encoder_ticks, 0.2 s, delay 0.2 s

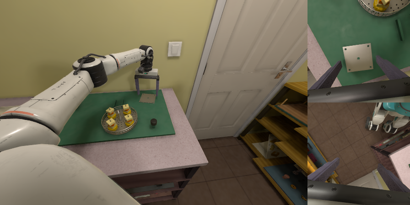R joints 147 52 -121 98 -55 103 -140, 400 -299 263, 0 0 -100, 0 100 0, 128. L joints 93 34 -93 41 -87 91 -149, 617 384 40, 0 0 -100, -41 91 0, 116. Torso joints 365. Base. Head 32 39. Camera 143 45 432, 66 41 -63, 52 -85 0
3725,2638,677,3160,1419,3221,460,128,3111,2437,987,2514,1055,3087,351,116,365,0,0,2048,2407,2493

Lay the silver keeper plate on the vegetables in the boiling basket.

3725,2638,677,3160,1419,3221,460,128,3082,2444,988,2525,1054,3054,350,116,365,0,0,2048,2406,2493
